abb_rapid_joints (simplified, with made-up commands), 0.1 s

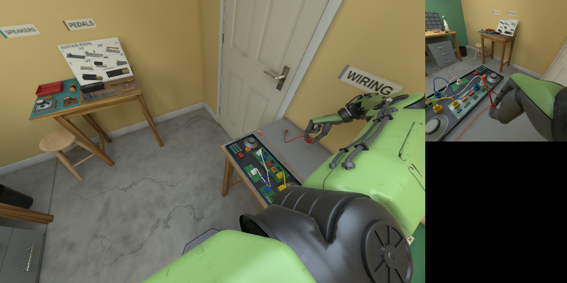R joints -60 97 37 85 95, 262 -625 154, -25 39 -89, 93 35 -10, 2, tips 17 36 124, 15 60 126, 7 45 63, -10 43 55. Torso joints 708. Base. Head -29 52. Camera 116 -37 655, 55 -30 -78, -48 -88 0
MoveAbsJ [-60.5,96.8,36.6,85.2,95.2], v10, fine, tool0;
g_MoveTo 2.1;
Set_thumb [16.6,35.5,124.0];
Set_index [15.4,60.3,125.6];
Set_middle [6.6,45.0,62.8];
Set_ring [-10.0,43.2,55.4];
Set_torso [708.0];
Set_base [0.0,0.0,0.0];
Set_head [-28.6,51.5];

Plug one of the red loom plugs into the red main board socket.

MoveAbsJ [-55.9,92.7,46.8,82.0,100.3], v500, fine, tool0;
g_MoveTo 0.0;
Set_thumb [18.9,59.5,114.0];
Set_index [20.6,34.7,114.8];
Set_middle [6.5,45.0,63.0];
Set_ring [-10.0,42.8,55.8];
